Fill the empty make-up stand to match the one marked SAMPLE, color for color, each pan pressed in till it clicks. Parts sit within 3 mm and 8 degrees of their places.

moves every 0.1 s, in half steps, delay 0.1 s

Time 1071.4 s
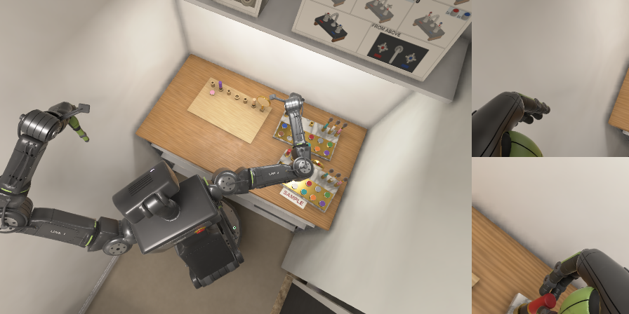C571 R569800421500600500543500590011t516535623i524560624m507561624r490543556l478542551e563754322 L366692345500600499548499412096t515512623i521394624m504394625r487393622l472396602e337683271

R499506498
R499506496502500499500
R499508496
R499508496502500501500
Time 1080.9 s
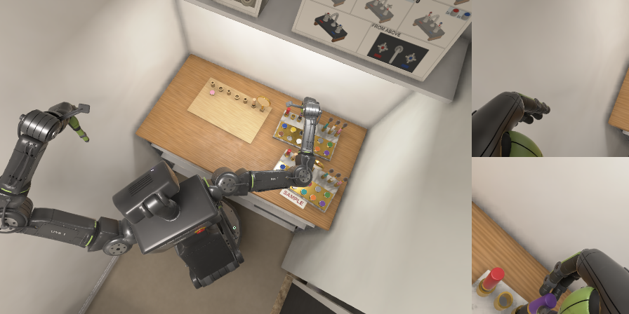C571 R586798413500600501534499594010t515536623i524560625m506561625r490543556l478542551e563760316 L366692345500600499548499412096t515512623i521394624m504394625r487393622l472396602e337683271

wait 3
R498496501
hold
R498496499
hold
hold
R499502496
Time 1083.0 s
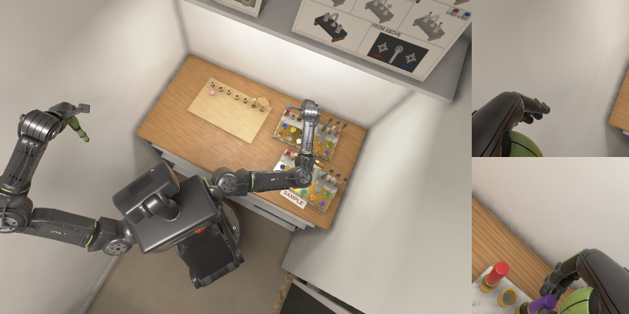C571 R585802412500600501534499594011t515535624i523560624m506561625r490543556l478542551e563761315 L366692345500600499548499412096t515512623i521394624m504394625r487393622l472396602e337683271

R498506499502500499500
R498508499
R498508499502500499500
R498506499
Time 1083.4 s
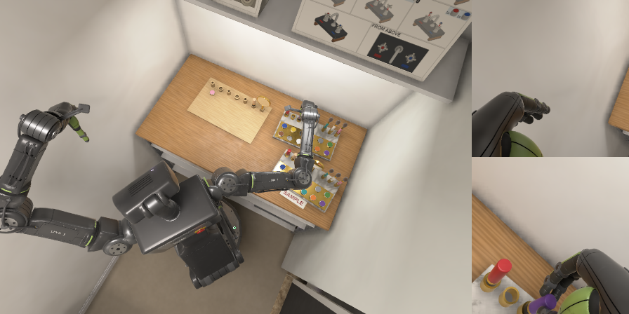C571 R585804412501600503534497594011t515535624i523560624m506561625r490543556l478542551e562762314 L366692345500600500548499412096t515512623i521394624m504394625r487393622l472396602e337683271

hold
R499498498
hold
hold
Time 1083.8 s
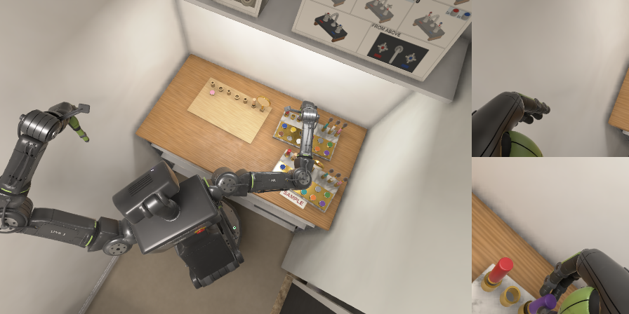C571 R585805412501600503534497594011t515535624i523560624m506561625r490543556l478542551e562762314 L366692345500600500548499412096t515512623i521394624m504394625r487393622l472396602e337683271

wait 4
Rt500510497i499496499m500495498
Rt500502500i500499500m500499500
R499496498t500498500i500502500m500502500
R499494498t500496500i500504500m500504500
R498484499t500494500i500506500m500505500r500499501l500499501
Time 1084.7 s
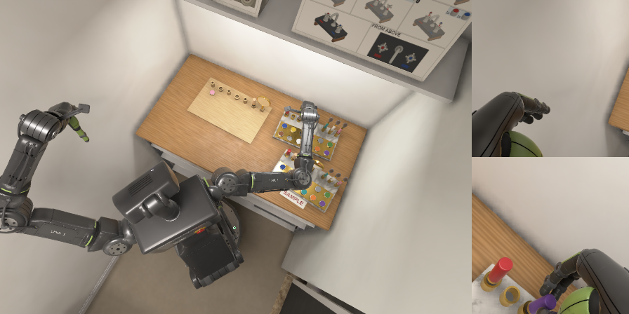C571 R586805412501600503534497594013t515533624i523561625m506562625r490543556l478542551e562762314 L366692345500600500548499412096t515512623i521394624m504394625r487393622l472396602e337683271

R492474500t500494500i500506500m500505500r500500503e499502504
R469464508500502500500i500503500r500499504l501498505
R444456517500506500500r500498507l501499504
R422456525498508501500l501498504
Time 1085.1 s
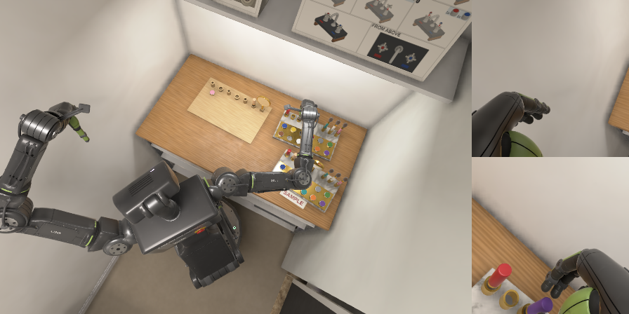C571 R583800413501600503534497594025t515527624i523567625m506568625r490543558l478540553e562762314 L366692345500600500548499412096t515512623i521394624m504394625r487393622l472396602e337683271

R409460530498510501500r500500503l500500504
R405462533498510501500i500501500m501500500r500500502l500500504e498478546
R405462531498510501500i500501501r500500502l500500502e495476551
R403462532498510501500l500500501e492470556
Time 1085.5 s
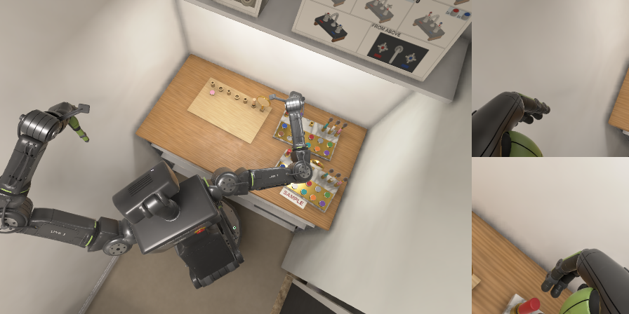C571 R565792420501600502541498591026t515526624i523567625m506568625r490541564l479539558e563757321 L366692345500600500548499412096t515512623i521394624m504394625r487393622l472396602e337683271

R405466531498510501500r500499501e488464563
R409474530498510501500
R414484527498510501500
R435492519
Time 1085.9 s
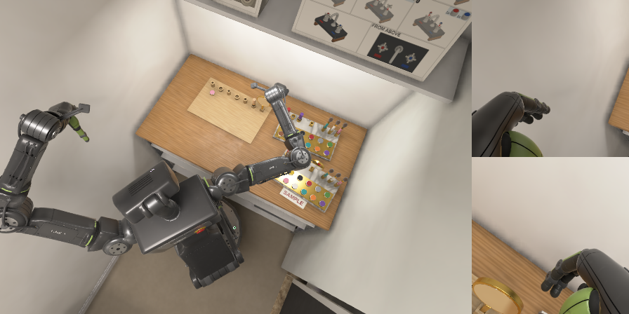C571 R545785427500600501548499588027t515526624i523568626m507568625r490540566l478539559e560750334 L366692345500600499548499412096t515512623i521394624m504394625r487393622l472396602e337683271

R459498511500502500500
R482498503
hold
R499496498
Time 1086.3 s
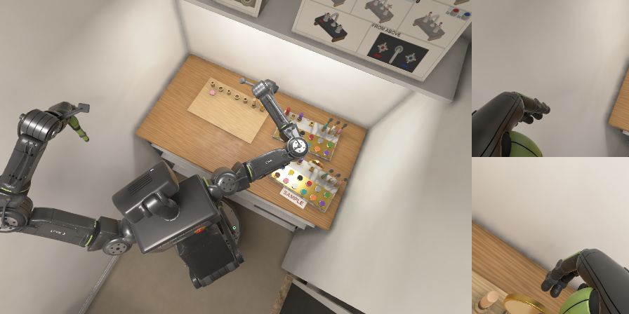C571 R535785430501600500550499587027t515526624i523568626m507568625r490540566l478539559e558745341 L366693345500600499548499412096t515512623i521394624m504394625r487393622l472396602e337683271

hold
R498498499
R495500497
R495508497501500502500
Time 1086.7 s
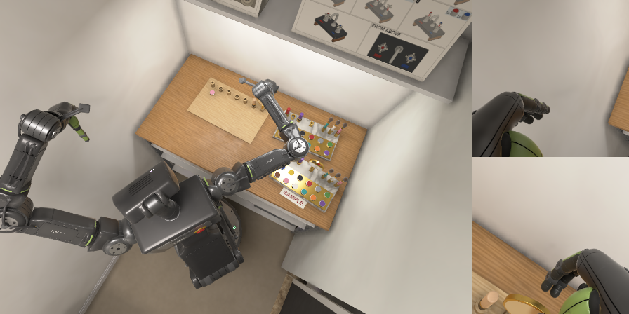C571 R535785431500600500550499587027t515526624i523568626m507568625r490540566l478539559e558745341 L366692345500600499548499412096t515512623i521394624m504394625r487393622l472396602e337683271

R495528497
R499546496
R499534496
hold
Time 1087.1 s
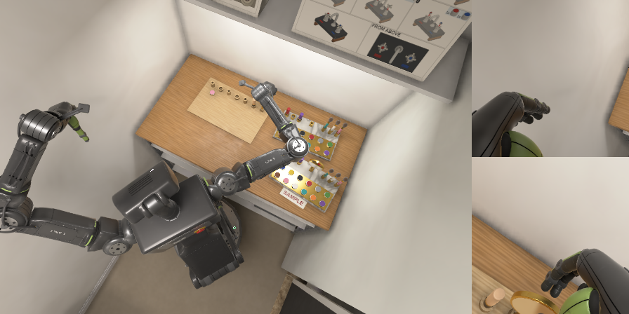C571 R534791431500600500550500587027t515526624i523568626m507568625r490540566l478539559e558745341 L366692345500600499548499412096t515512623i521394624m504394625r487393622l472396602e337683271

hold
hold
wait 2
R501496498
hold
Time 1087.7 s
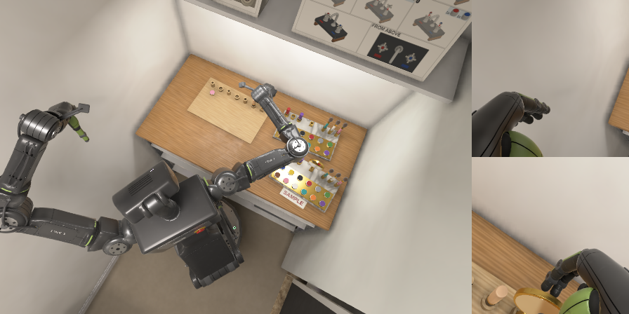C571 R534793430500600500550500587027t515526624i523568626m507568625r490540566l478539559e558745340 L366692345500600499548499412096t515512623i521394624m504394625r487393622l472396602e337683271

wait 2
Rt500503501i500494500m500496501
hold
Rt500504500i500494499m500495500
Rt500505500i500494500m500494500
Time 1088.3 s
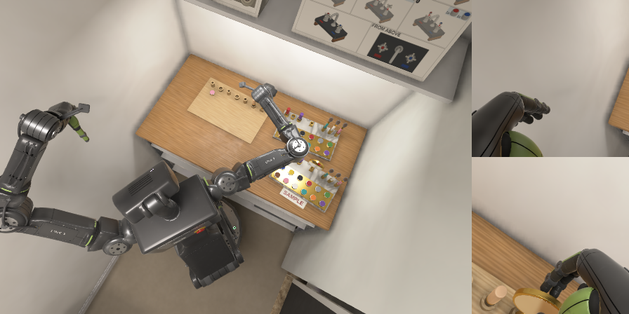C571 R534793430499600500550500587022t515528625i523564626m507565626r490540566l478539559e558745340 L366692345500600499548499412096t515512623i521394624m504394625r487393622l472396602e337683271

Rt500505500i500494500m500494500
Rt500505500m500494500
Rt500505500i500494500m500494500
Rt500505500i500494500m500494500
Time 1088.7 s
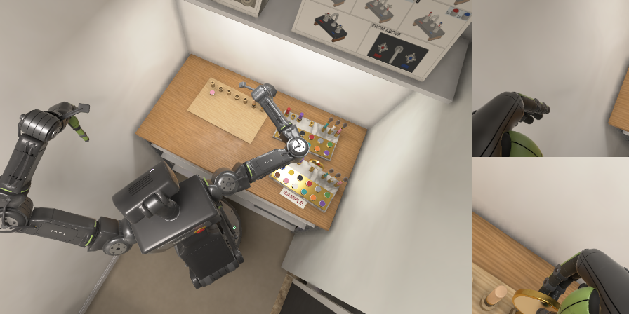C571 R534793430499600500550500587009t515534625i523557626m507558626r490540566l478539559e558745340 L366692345500600499548499412096t515512623i521394624m504394625r487393622l472396602e337683271

Rt500501500m500494500
Rt500507498i499497498m499497498
Rt501514495i499495497m499496496r500500497l501500498
Rt502520493i499494497m499494496
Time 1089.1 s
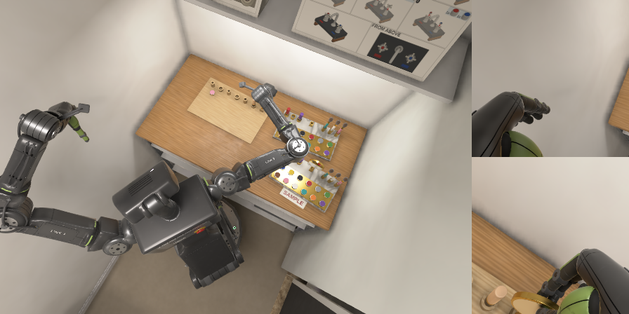C571 R534793430499600501550500587006t515533625i524553626m507554626r490540566l478539559e558745340 L366692345500600499548499412096t515512623i521394624m504394625r487393622l472396602e337683271

R499488496t502518493r500500497l501501497
R499474496t502517494i498491497m499492496r500500497
R507460486m499491496l501500498
R519448470r500500497l500500498
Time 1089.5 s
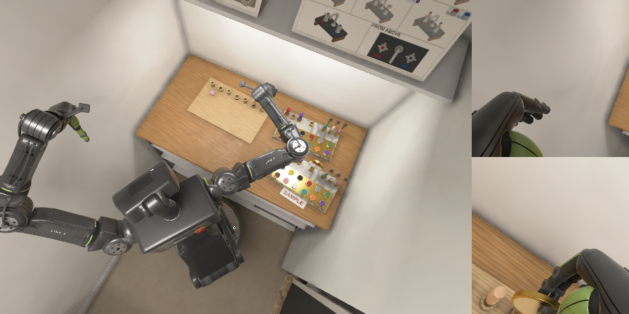C571 R534791430500600501550500586004t515537624i524555626m506556626r490540562l479540556e558745340 L366692345500600499548499412096t515512623i521394624m504394625r487393622l472396602e337683271

R538452449e515538455
R558466431498498501500r500501497l500500498
R573478425498496501500
R581482429499496498500r500501498l500501498
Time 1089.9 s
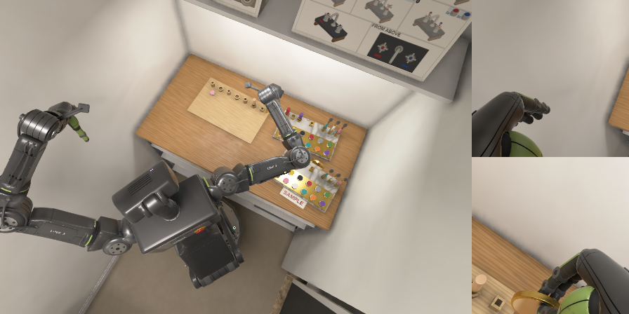C571 R542782421499600501550500587004t515536624i524554626m506555626r490540559l479540554e561752331 L366692345500600499548499412096t515512623i521394624m504394625r487393622l472396602e337683271

R585484438499496498500
R592484449500496500500e501534448
R597488460500496500500r499501499l500501499
R600492470500496500500
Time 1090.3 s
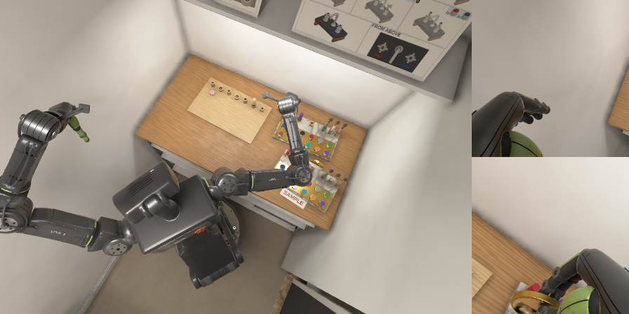C571 R561779407500600501547500588004t515536624i524554626m506555626r490541557l478541552e563761317 L366692345500600499548499412096t515512623i521394624m504394625r487393622l472396602e337683271

R603498481498496501500
R603504491500496500500r500501499e501500502
R600506503e500496515
R594510510501498498500e500488525
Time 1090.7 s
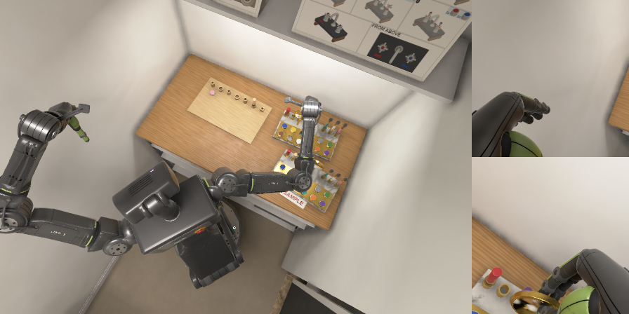C571 R584779403499600500544501590004t515536624i524554626m506555626r490542556l478542552e563762313 L366692345500600500548499412096t515512623i521394624m504394625r487393622l472396602e337683271

R576510513499498498500e501482527
R550506510e500488523
R524500506
R507496502501500498500
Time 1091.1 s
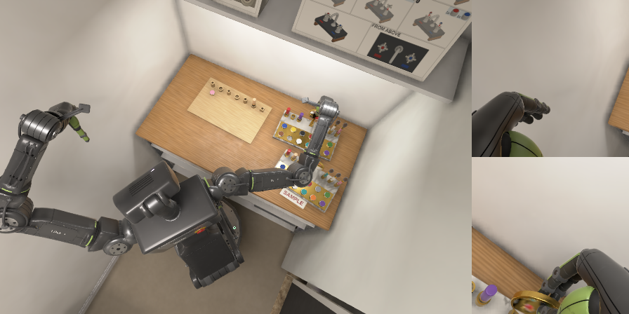C571 R601781405499600500543501590004t515536624i524554626m506555626r490542556l478542551e563759318 L366692345500600500548499412096t515512623i521394624m504394625r487393622l472396602e337683271

R500496500
Ri497490496r500501500
hold
hold
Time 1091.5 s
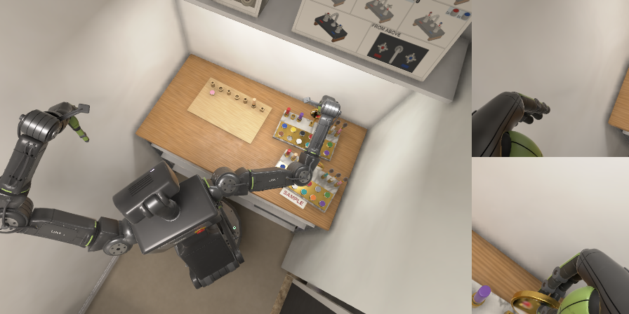C571 R602781405500600500543500590004t515536624i524554626m506555626r490543556l478542551e563759319 L366692345500600500548499412096t515512623i521394624m504394625r487393622l472396602e337683271

hold
R496498501
hold
hold
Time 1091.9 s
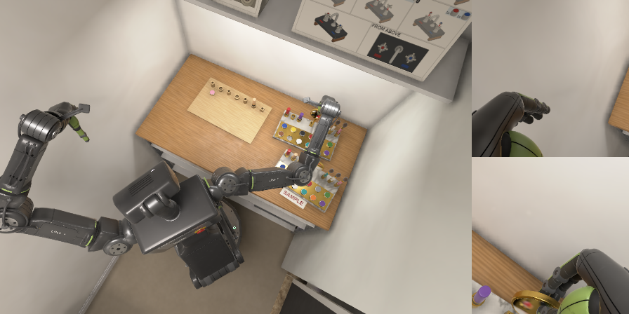C571 R602782405500600500543500590004t515536624i523554626m506555626r490543556l478542551e563759319 L366692345500600500548499412096t515512623i521394624m504394625r487393622l472396602e337683271

hold
R498498501
R499500504500502500500
R500504506502502499500
R500504506502502499500
R499502502
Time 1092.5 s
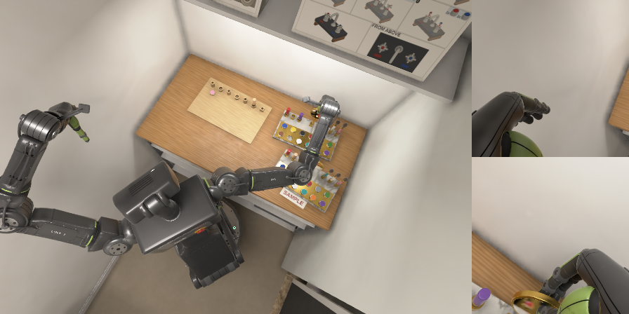C571 R602783406500600501544500590004t515536624i523554626m506555626r490543556l478542551e563759319 L366692345500600500548499412096t515512623i521394624m504394625r487393622l472396602e337683271

R498498501
R498500499
R498502499
R498502499
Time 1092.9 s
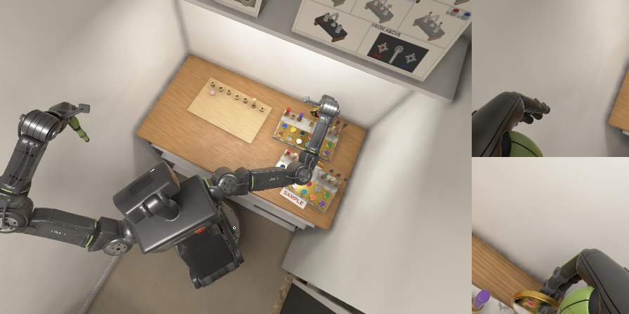C571 R602784407500600501544499590004t515536624i523554626m506555626r490543556l478542551e563759320 L366692345500600499548499412096t515512623i521394624m504394625r487393622l472396602e337683271

R498502499
R497504497501500498500
R497506495503500497500
R496506493503500497500
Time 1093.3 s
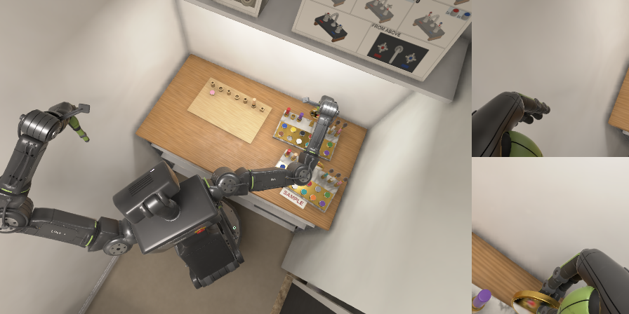C571 R602785407500600501544499590004t515536624i523555626m506555626r490543556l478542551e563760319 L366692345500600499548499412096t515512623i521394624m504394625r487393622l472396602e337683271

R496506493
R495508495503500497500
R495508495
R497508497
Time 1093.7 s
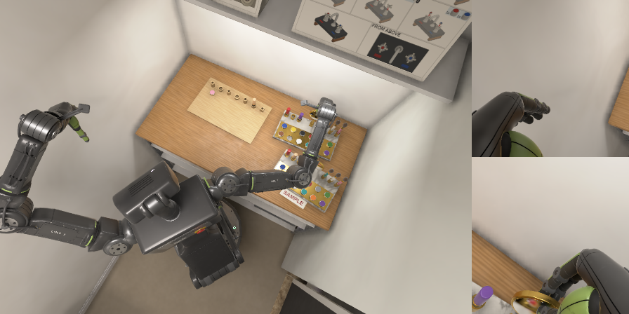C571 R601787406502600503544496590004t515536624i523554626m506555626r490543556l478542551e562762316 L366692345500600500548499412096t515512623i521394624m504394625r487393622l472396602e337683271

R498506499
R498506499
R498506499
hold
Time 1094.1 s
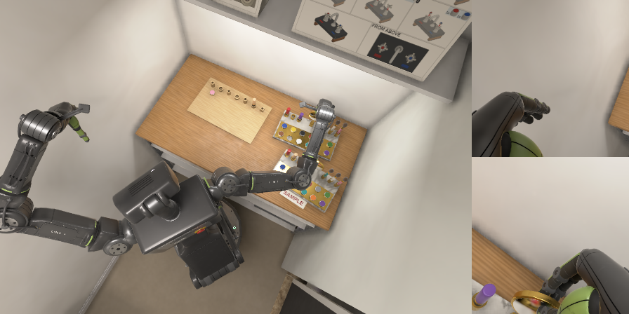C571 R601789406503600504544495590004t515536624i523554626m506555626r490543556l478542551e562763315 L366692345500600500548499412096t515512623i521394624m504394625r487393622l472396602e337683271

hold
Rt502515495m500492496
Rt501507498i499495498m500496498
Rt500499500i500501500m499500500
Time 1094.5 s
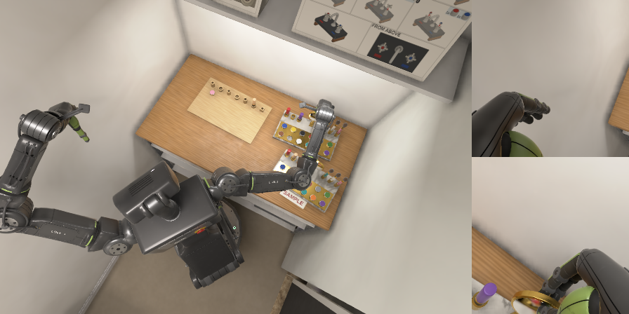C571 R601790406503600504544495590004t515536624i523554626m506555626r490543556l478542551e562763315 L366692345500600500548499412096t515512623i521394624m504394625r487393622l472396602e337683271

Rt500498500i500503500m499503500
Rt500496500i500505500m500505500
Rt500489499i500512499m500513499r500498502l500499501
Rt500489500i500513500m500512500r500498504l501497503
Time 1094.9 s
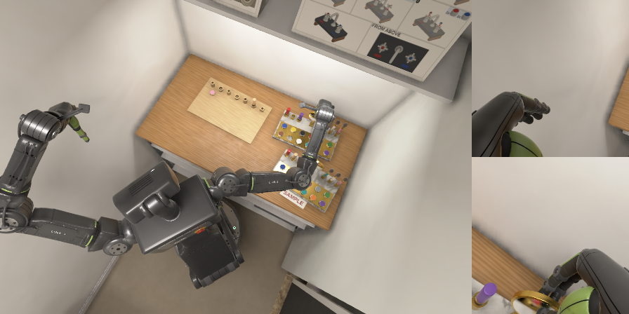C571 R601790406503600504544495590009t515533625i523557626m506558626r490543556l478542551e562763315 L366692345500600500548499412096t515512623i521394624m504394625r487393622l472396602e337683271

Rt500493500m500509500r500498507l501498505
Ri500504500l500500504
Rl500500503
Rr500500502
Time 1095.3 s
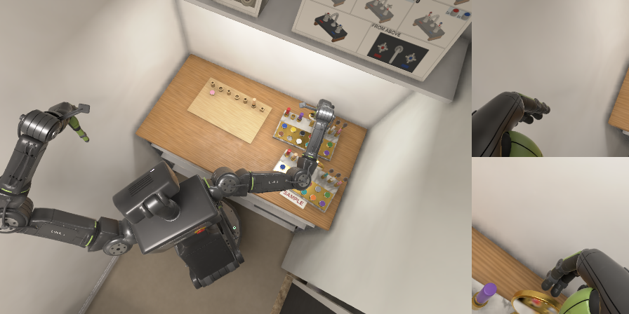C571 R601790406503600504544495590031t515524624i523570626m506570626r490541562l479539556e562763315 L366692345500600500548499412096t515512623i521394624m504394625r487393622l472396602e337683271

R499496498r500500502l500500502
R499494498r500500502
R498488499l501500502
R498480499l501500501
R485472504
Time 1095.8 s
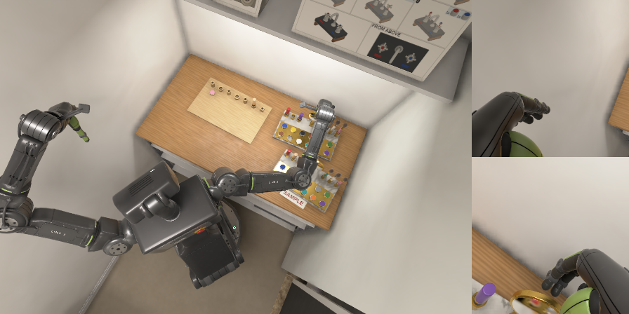C571 R601789406503600504544495590031t515524624i523570625m506570626r490541565l478540559e562762315 L366692345500600500548499412096t515512623i521394624m504394625r487393622l472396602e337683271

R462468512
R436476523500498500500e499498511
R417492530500496500500e497502513
R406506535498494501500e498500515
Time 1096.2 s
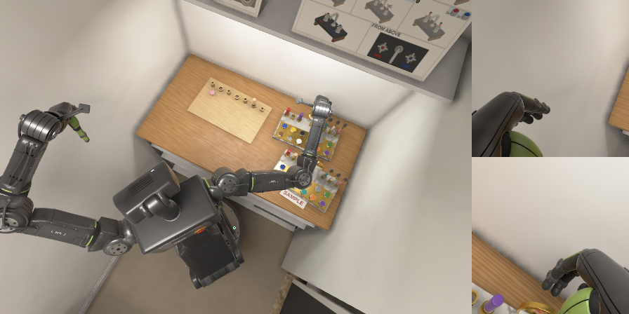C571 R594784409503600504544495590031t515524624i523570625m506570626r490541566l479539559e562761316 L366692345500600500548500412096t515512623i521394624m504394625r487393622l472396602e337683271

R402512536e499494519
R402514536499496502500e498490525
R406518535499494502500e497488530
R406522535499494502500
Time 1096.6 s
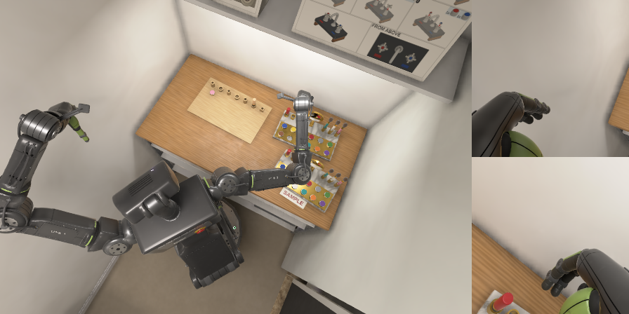C571 R574787417502600503541497591031t515524624i523570625m506570626r490541566l479539559e562760320 L366692345500600499548499412096t515512623i521394624m504394625r487393622l472396602e337683271

R405524533498494501500
R405522533498494501500
R405522533
R406522535501496502500
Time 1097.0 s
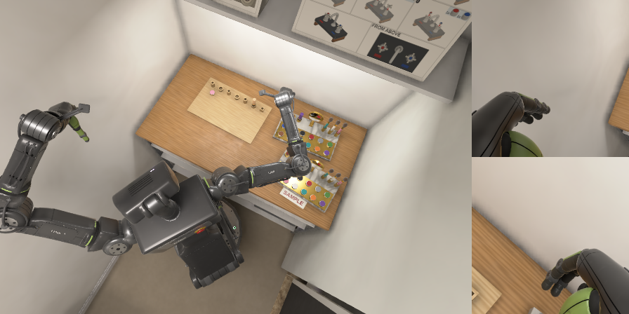C571 R553792425501600501537498593031t515524624i523570625m506570626r490541566l479539559e562755328 L366692345500600499548499412096t515512623i521394624m504394625r487393622l472396602e337683271

R406522535499494502500
R409520532499494502500
R413518531
R431514522500498500500
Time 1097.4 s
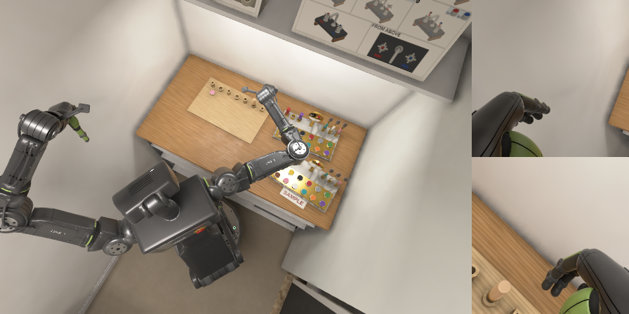C571 R533798433500600500533500594031t515524624i523570625m506570626r490541566l479539559e558746340 L366692345500600499548499412096t515512623i521394624m504394625r487393622l472396602e337683271

R454508514500498500500
R477502506
R492498500
hold
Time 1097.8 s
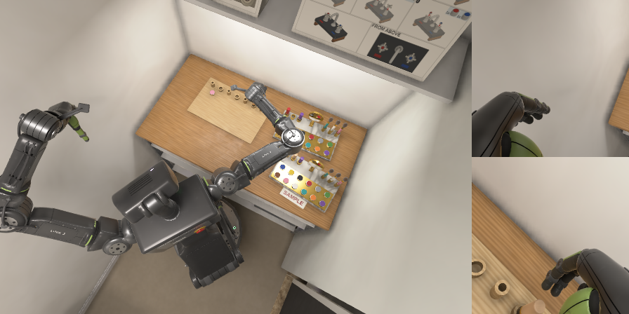C571 R523801437500600500532500595031t515524624i523570625m506570626r490541566l479539559e554741348 L366693345500600499548499412096t515512623i521394624m504394625r487393622l472396602e337683271

hold
hold
hold
hold
